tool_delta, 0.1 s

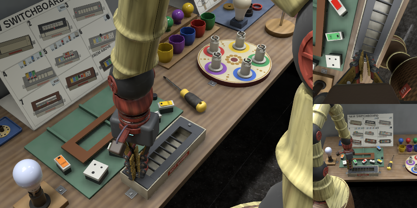R -52 692 514, 0 100 0, 94 0 -33, 7. Camera 1533, -1 68 73, 100 1 0

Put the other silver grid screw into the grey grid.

R499504500499500558498
